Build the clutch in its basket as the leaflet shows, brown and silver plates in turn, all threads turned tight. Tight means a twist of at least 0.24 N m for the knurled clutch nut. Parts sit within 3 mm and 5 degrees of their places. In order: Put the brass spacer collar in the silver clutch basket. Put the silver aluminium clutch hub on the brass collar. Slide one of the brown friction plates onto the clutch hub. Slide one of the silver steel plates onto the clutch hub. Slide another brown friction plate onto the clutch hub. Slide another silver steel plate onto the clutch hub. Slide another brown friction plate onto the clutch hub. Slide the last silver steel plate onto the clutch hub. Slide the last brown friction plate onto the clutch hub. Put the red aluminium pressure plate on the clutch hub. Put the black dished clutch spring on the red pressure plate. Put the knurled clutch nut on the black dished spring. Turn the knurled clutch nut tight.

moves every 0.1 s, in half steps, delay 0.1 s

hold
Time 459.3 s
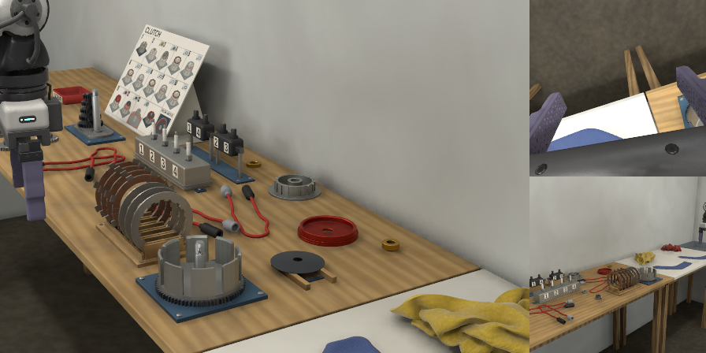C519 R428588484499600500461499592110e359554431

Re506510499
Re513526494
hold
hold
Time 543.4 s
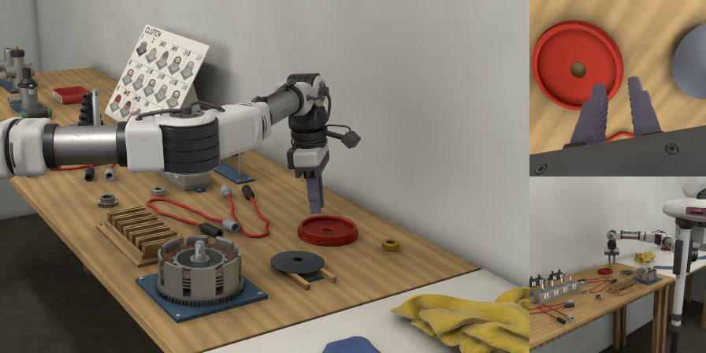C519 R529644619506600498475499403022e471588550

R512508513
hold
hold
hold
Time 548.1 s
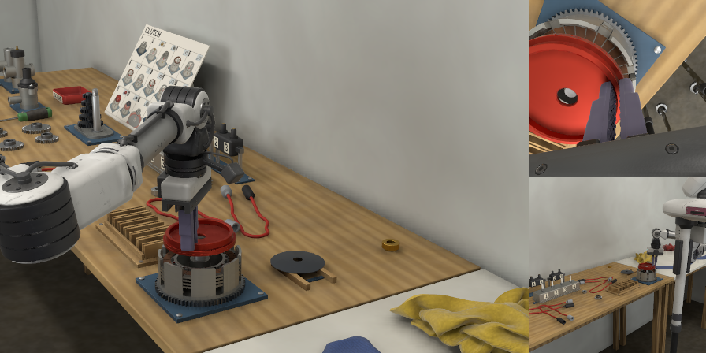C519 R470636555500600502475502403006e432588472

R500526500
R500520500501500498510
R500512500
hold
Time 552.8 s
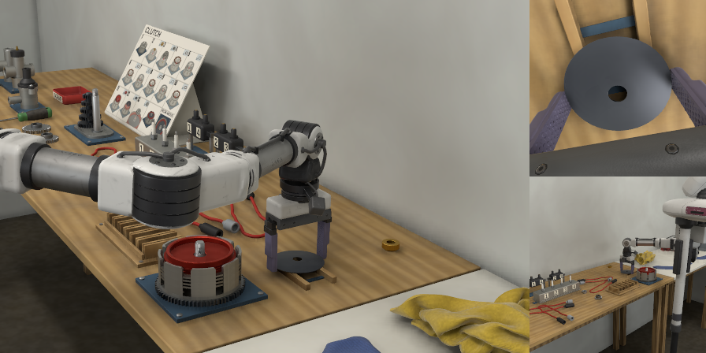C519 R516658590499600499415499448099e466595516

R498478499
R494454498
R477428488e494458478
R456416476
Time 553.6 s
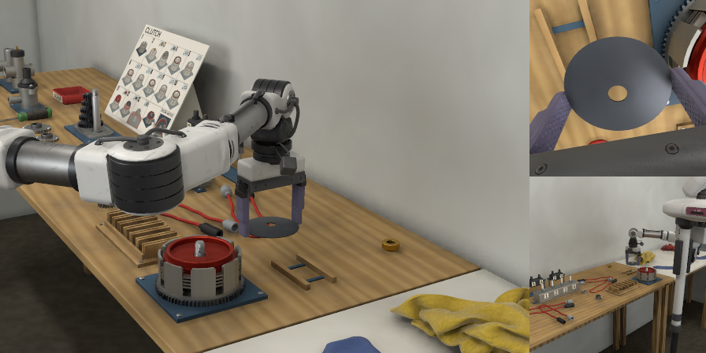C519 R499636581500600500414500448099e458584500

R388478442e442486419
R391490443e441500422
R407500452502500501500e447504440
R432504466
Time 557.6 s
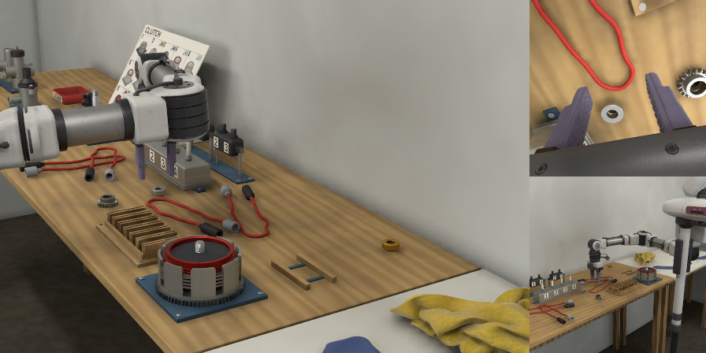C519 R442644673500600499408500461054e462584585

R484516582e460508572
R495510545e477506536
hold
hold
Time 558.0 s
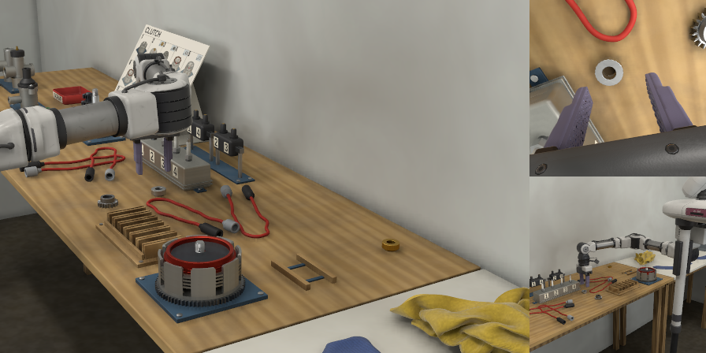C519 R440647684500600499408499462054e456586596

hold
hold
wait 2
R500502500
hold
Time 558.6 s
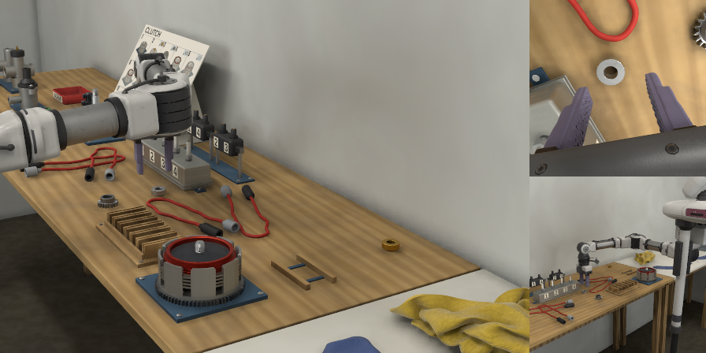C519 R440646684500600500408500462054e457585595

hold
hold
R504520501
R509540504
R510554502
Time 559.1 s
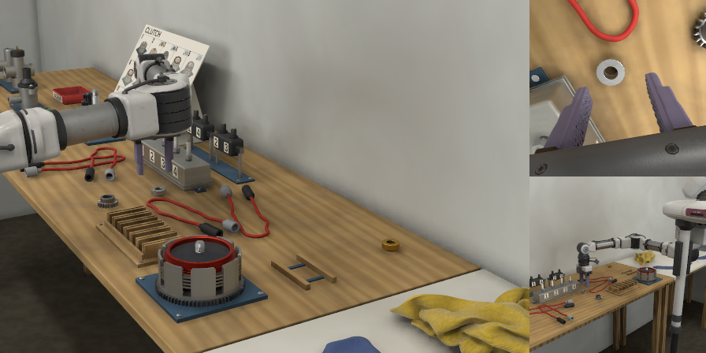C519 R441649684500600500408500462054e456588596

R507552503
R502542501
R500530500501502498469e499510502
R502516501
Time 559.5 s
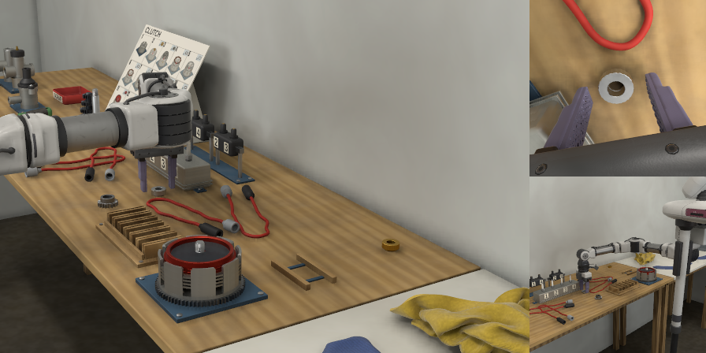C519 R442658685500600500408500462054e456592596

R504506501500500500500
hold
hold
hold
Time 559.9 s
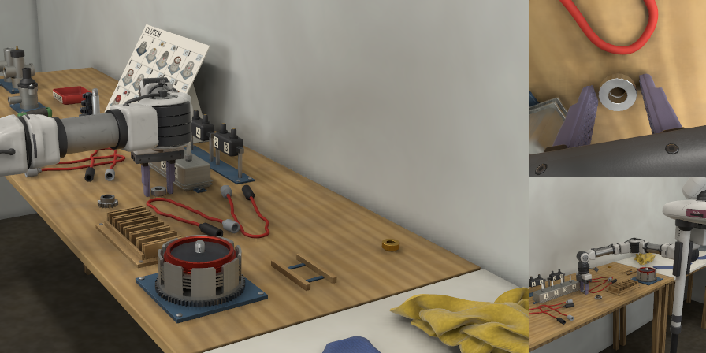C519 R442660685500600500408500462033e456593596

hold
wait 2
R501480498
R501460492500498500500
R510448465500488500500
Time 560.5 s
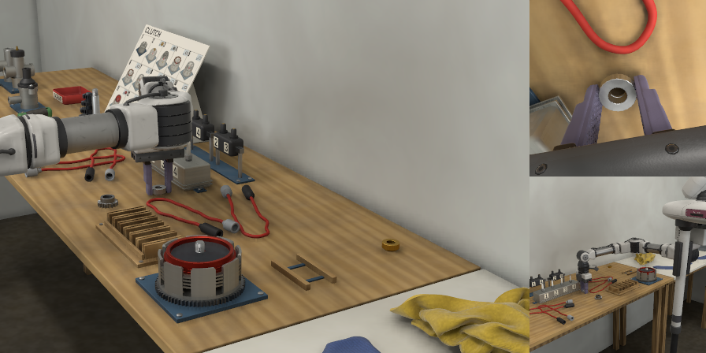C519 R443656684500600500408500462033e457591595

R516452433500478500500e536468432
R527456401500466500500e548466403
R530462383500458500500e548474386
R531464375500452500500e543482377
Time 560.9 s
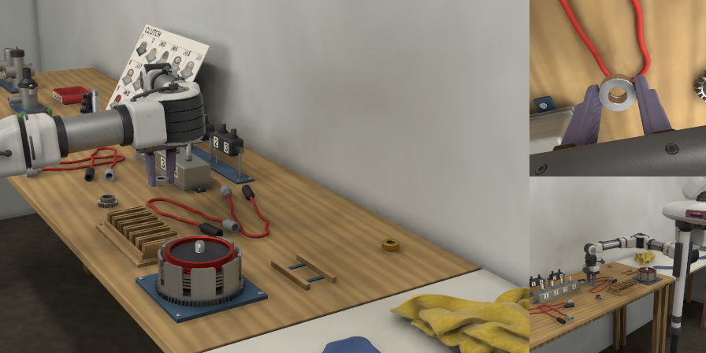C519 R447647667500600501418501443033e465585578

R530474372498448499500e533486375
R532474371498446499500e524486372
R534476372498442499500e514490374
R534478372498440499500e505496369
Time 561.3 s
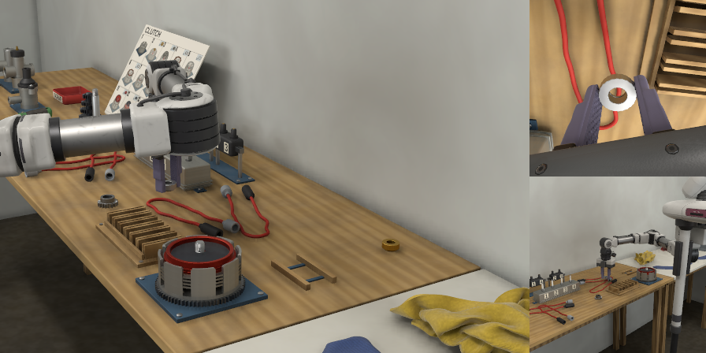C519 R454642641501600501444501417033e471582552

R532480373498440499500e495492373
R532482373498440499500e486496369
R532480373497438501500e477500370
R534482373497440501500e468508371
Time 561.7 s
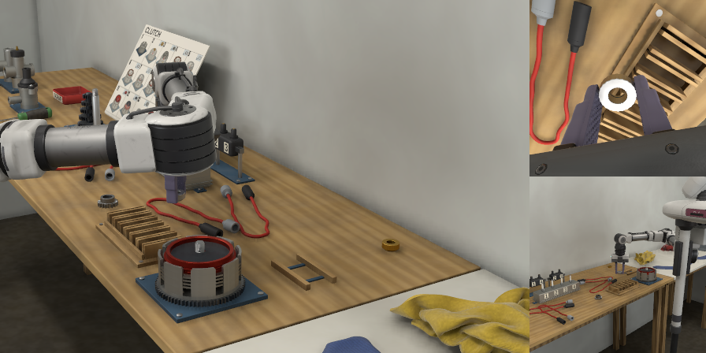C519 R459638619501600500478501403033e470581532

R534482373498440499500e457506371
R534482372498442499500e447504375
R532480371498444499500e438508380
R532482373498448499500e432510391
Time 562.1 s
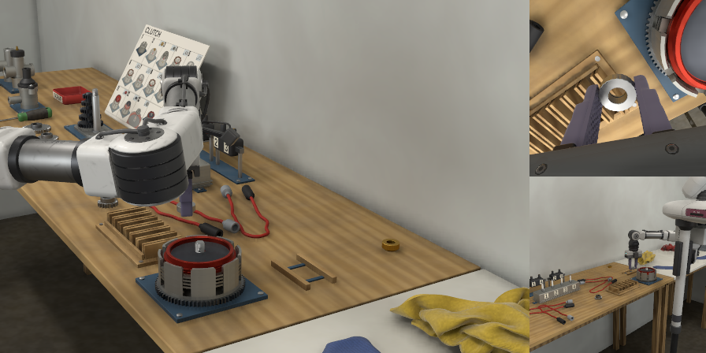C519 R467634590500600500523500403033e458583500

R531484379498452499500e429514398
R528492399498462499500e438512423
R522498425498472499500
R510502459498484499500
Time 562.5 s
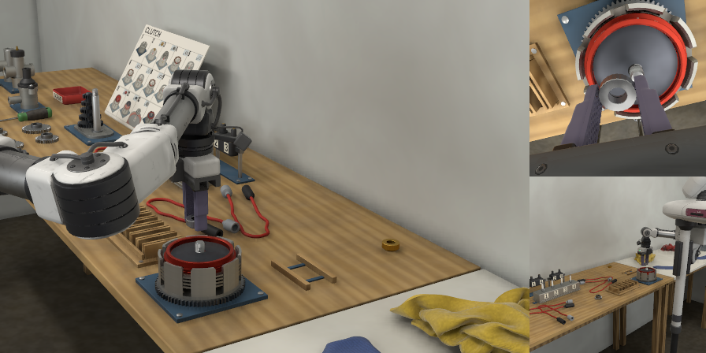C519 R472632569500600500549500413033e446586483

hold
hold
hold
hold
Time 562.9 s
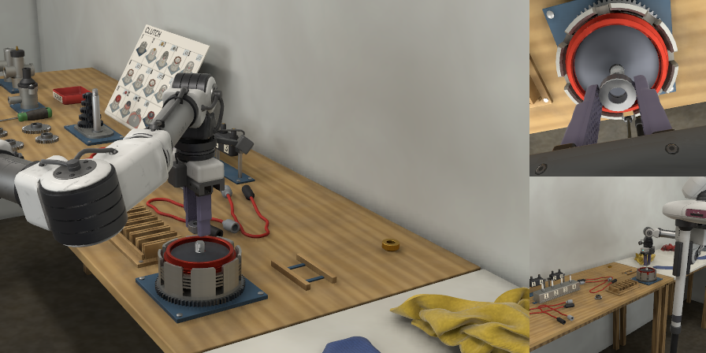C519 R473632567501600500551499414033e445586482

R502518501
R503536503501500503500
R503540503
R502530501
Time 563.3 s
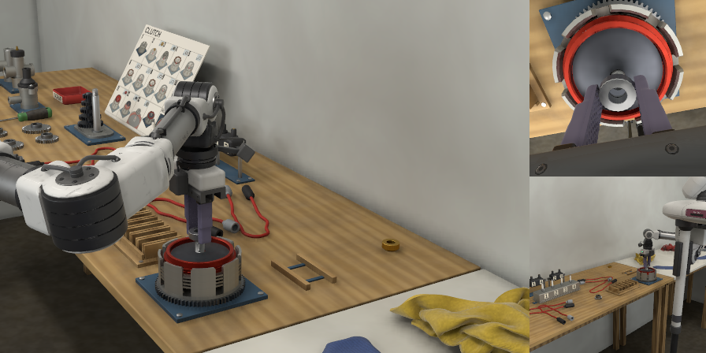C519 R473638568499600500551500414033e445590482

R500516500
hold
hold
R499500502
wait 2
R499500502500546500504e499490497
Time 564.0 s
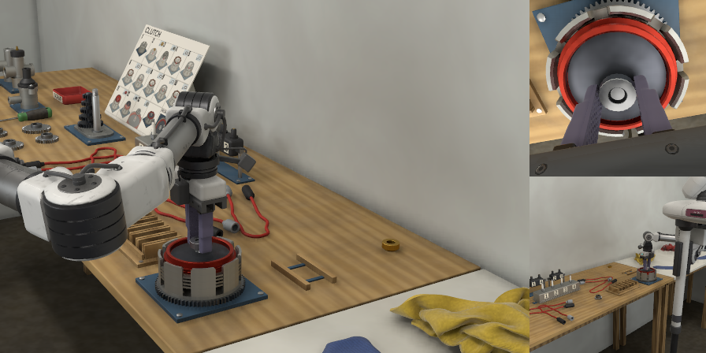C519 R473640567500600500551500414033e445591482

R499500502502594501500
R500502500502620501500e498490499
R500502500502622501500
R500502500502622501500
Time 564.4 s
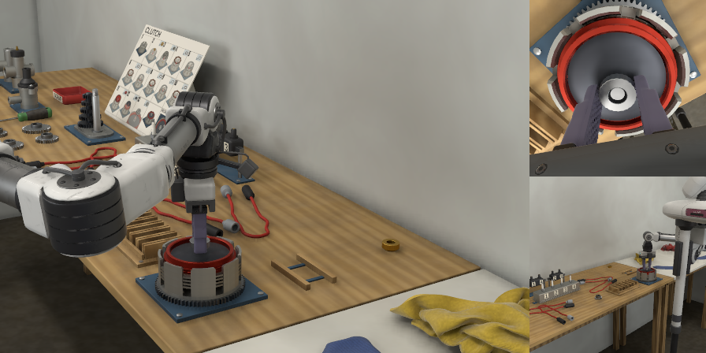C519 R473640567500600500492500400033e445589482

R500500500502622501500e499488502
R500500500502622501500
R498500499502622501500e496482499
R498500499502622501500
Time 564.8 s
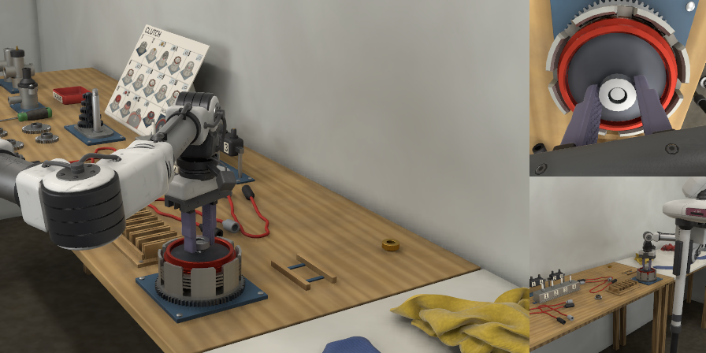C519 R473640567500600500420500440033e444587482

R498500499502620501500e497482501
R498502499502620501500
R498502499500622500500
R496502499499622502500e498484499
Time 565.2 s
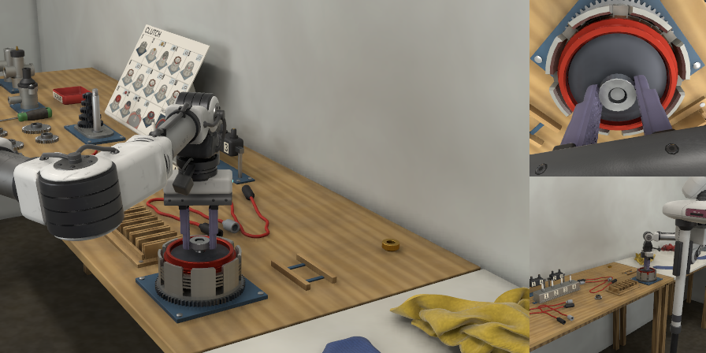C519 R473640567500600500402500519033e444584482

R496502499501622503500
R496502500501622503500
R496502500501622503500e499484502
R496502500501622503500
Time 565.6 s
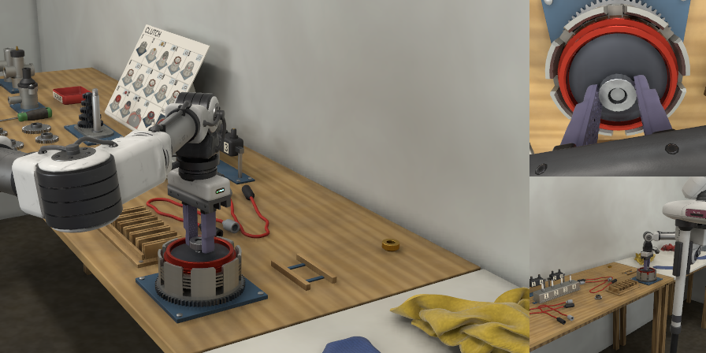C519 R473640567500600500450500587033e444581482

R496502500502622501500e497482501
R495502502501620503500
R495502502501620503500e499478504
R497502503501622503500
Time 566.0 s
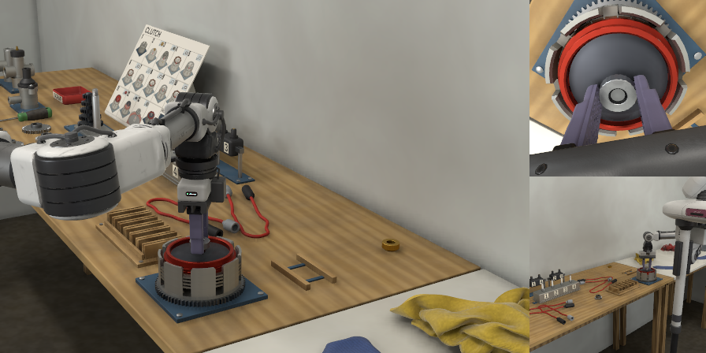C519 R473640567500600500531500595033e443577482

R499500502502622501500e497476503
R499500502502622501500
R497502501502614501511
R497502501502574501500e497488501
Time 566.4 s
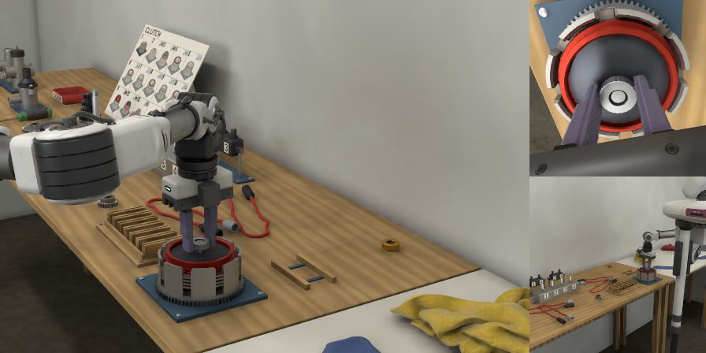C519 R473640568500600500592500540032e443573483

R498502499502532501500
hold
R500500500500500500500
hold
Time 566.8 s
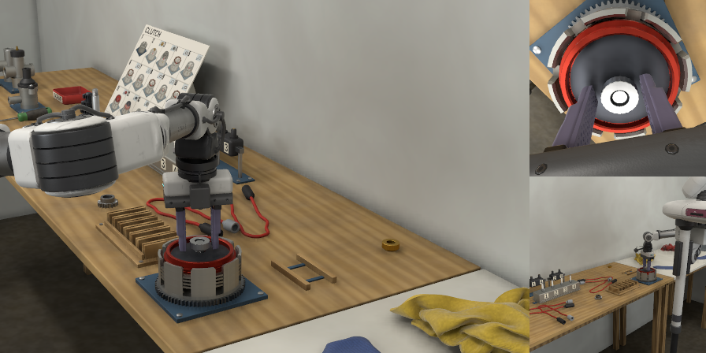C519 R473641568500600500599500517043e443572483

R500498500500490500500
R500498500500450500500
R500500500500404500500e501518496
R500500500500378500500
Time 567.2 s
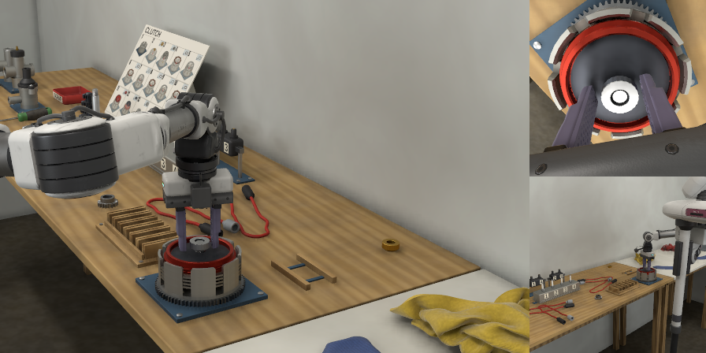C519 R473640568500600500592500538043e443574483

R501500498498372499500e501518496
R501500498499372497500
R500500500499372497500
R500500500500372500500e503522499
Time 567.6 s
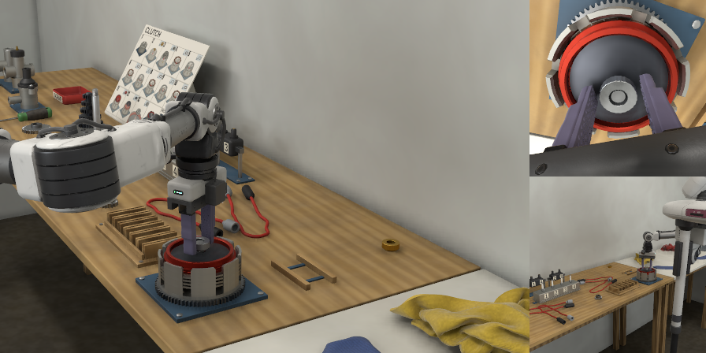C519 R473640567500600500539500592043e443577482

R500500500498370499500
R501500498498370499500e501512498
R500500500498372499500
R500500500498372499500
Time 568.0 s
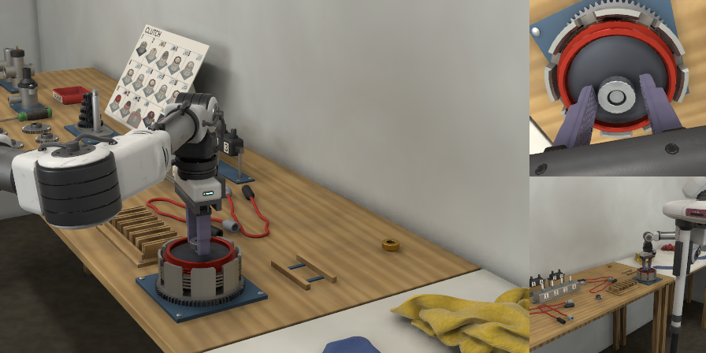C519 R473640567500600500443500582043e444582482

R500500500500372500500e502516501
R500500500500372500500
R501500498498372499500e502512501
R500500500498370499500
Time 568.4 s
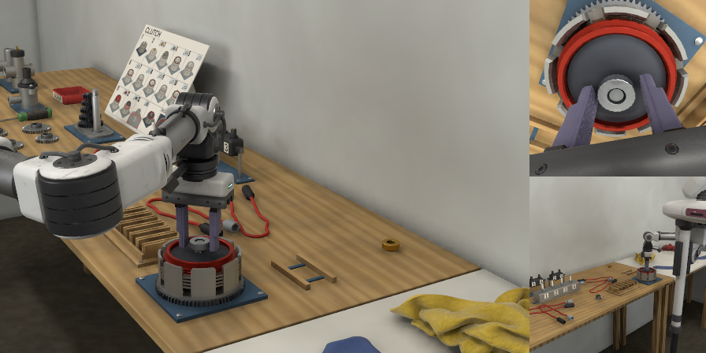C519 R473640567500600500400500508043e444586482

R502498501498370499500e502506501
R502500501500372500500
R500500500501372498500e498508499
R500498500501372498500
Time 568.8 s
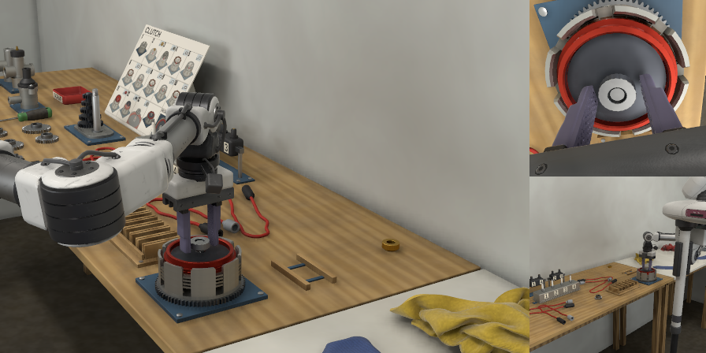C519 R473640567499600500432500427043e444588482

R500500500499370497500e502510501
R500500500498372499500
R500500500498372499500
R498502499498372499500e502512501
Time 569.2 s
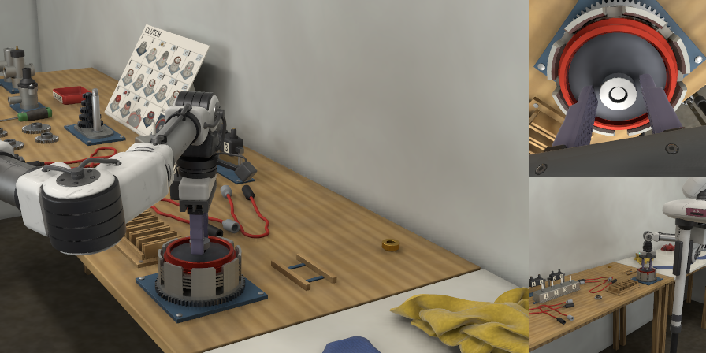C519 R473640567500600500504500400043e444589482

R500498500499378497483
R500498500500420500500
hold
R500500500500494500500
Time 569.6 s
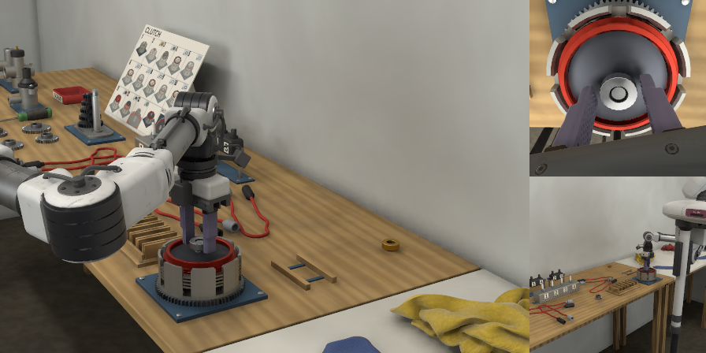C519 R473640567500600500574500432033e445592482

R499500502
hold
hold
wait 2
R499500502500550500500e501490498
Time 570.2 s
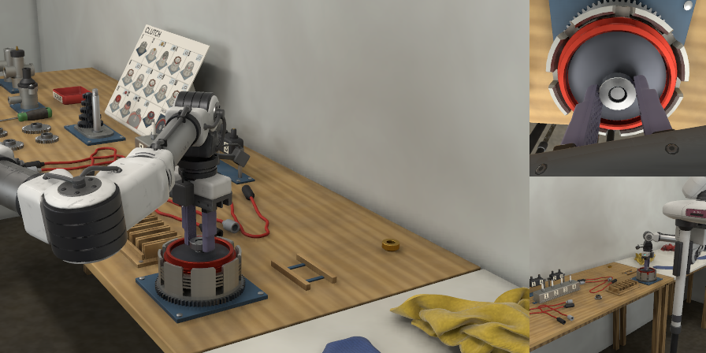C519 R473640567500600500574500433033e445592482

R499500502502600501500
R499500502502628501500e500488500
R499500502502630501500
R499500502502630501500
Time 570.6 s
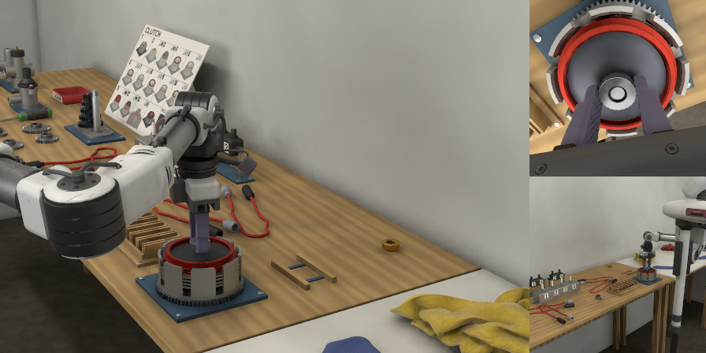C519 R473640567500600500518500402033e445590482

R499500502502628501500
R499500502502628501500e498476499
R499500502502628501500
R500500500502630501500e497482497
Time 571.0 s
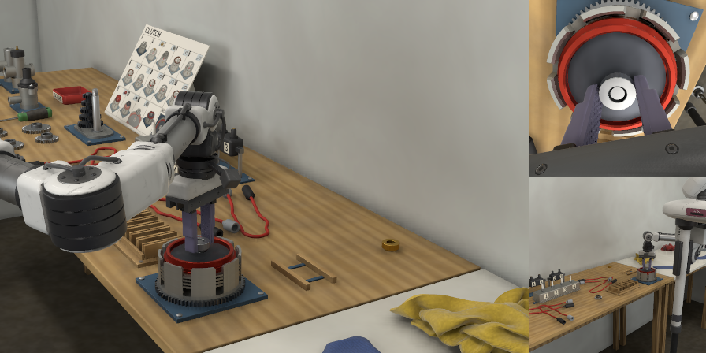C519 R473640567500600499427500432033e445587482

R500500500502630501500e497490497
R498500499502630501500e496482499
R498500499502628501500
R498500499502628501500e496484499
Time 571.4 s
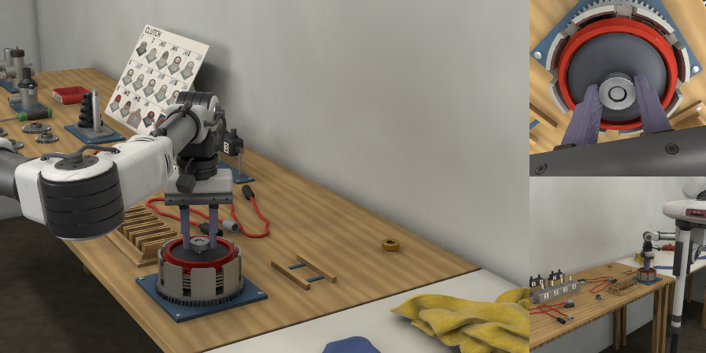C519 R473640568500600500401500515033e444584482

R498500499502628501500
R498500499502630501500e496482499
R496500500501630503500
R496500500501630503500e497476501
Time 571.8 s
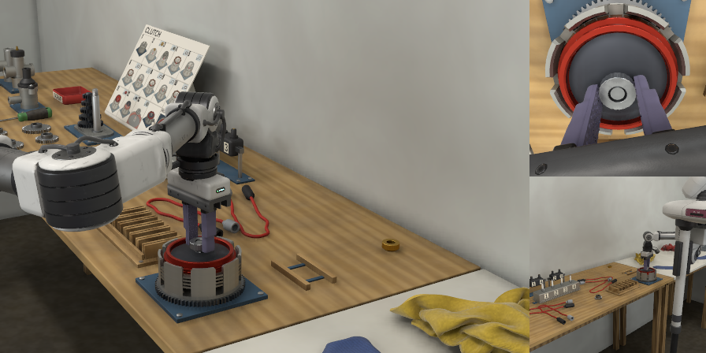C519 R473640567500600500450500587033e444581482

R497500501501628503500
R497500501502628501500
R497500501502628501500e497482501
R497500501502630501500
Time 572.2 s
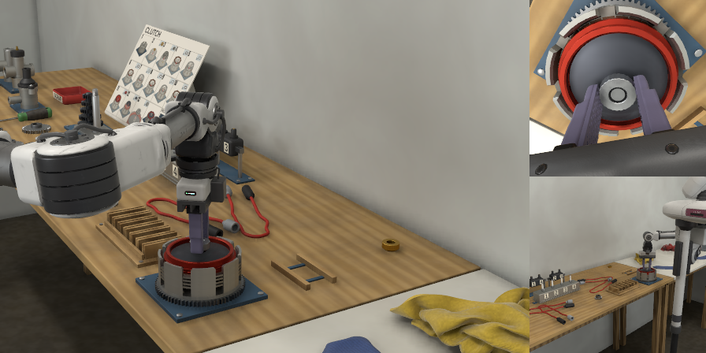C519 R473640567500600499536500593032e443577482

R497500501504630501500e495476502
R497500501504628501500
R497500501502620501511e495474502
R497500501502580501500
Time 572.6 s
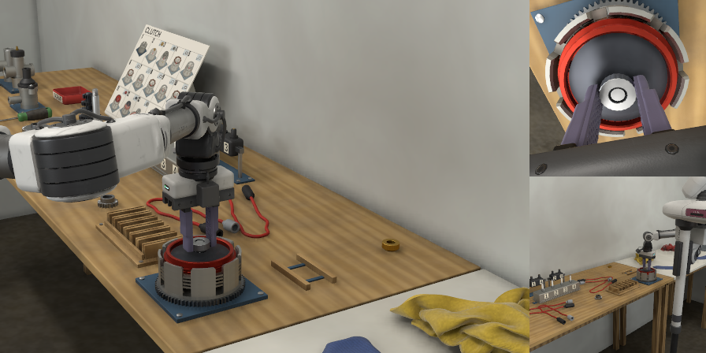C519 R473640567500600499595500531032e443572483

hold
hold
hold
hold
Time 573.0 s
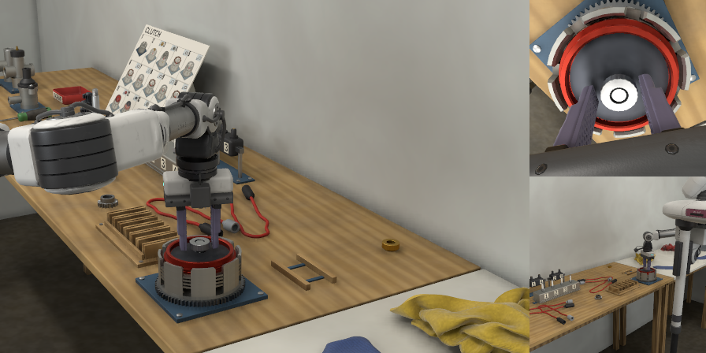C519 R473640568500600500598500517043e442571483

R500500500500492500500
R500500500500450500500
R500500500500404500500e501516496
R500500500500378500500
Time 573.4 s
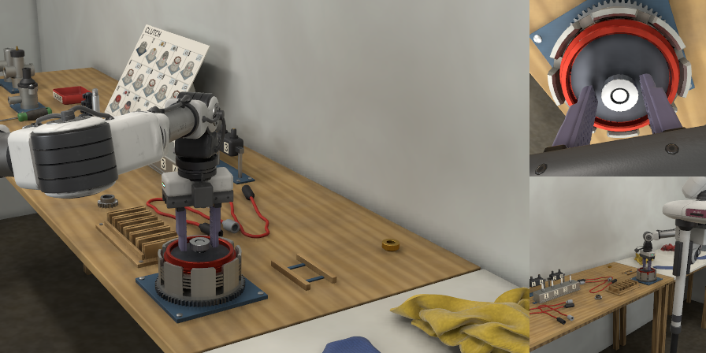C519 R473640568500600500588500548043e443573483

R500500500498372499500
R500500500498372499500e505526498
R500500500499372497500e503520499
R500500500501372498500
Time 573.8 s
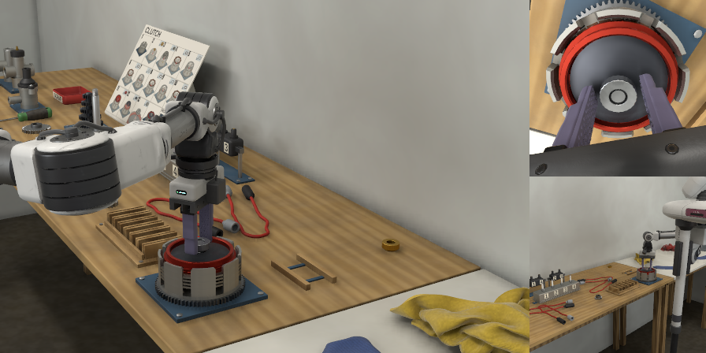C519 R473640568500600500519500598043e443578482

R500502500500370500500e501516498
R503502499498372499500
R502500501498372499500
R500500500498372499500e504518501
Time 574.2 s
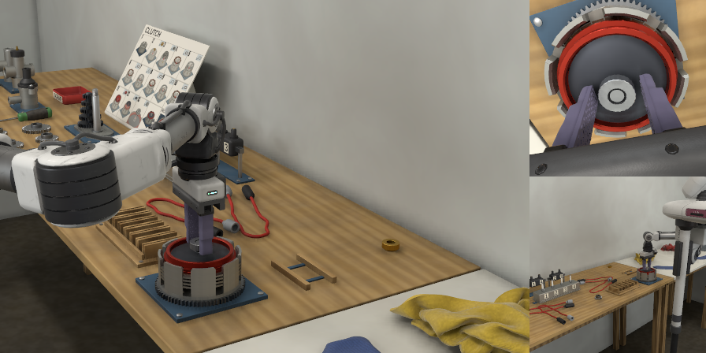C519 R473640568500600500435500576043e444582482

R500500500498370499500
R500500500498370499500e501510498
R500500500500372500500
R500500500500372500500e500510500
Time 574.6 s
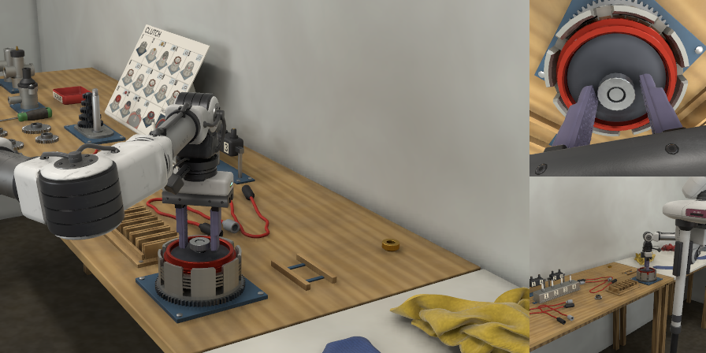C519 R473640568500600500400500496043e444585482

R500500500498372499500
R500500500499372497500e502512501
R500500500501372498500
R500500500500370500500
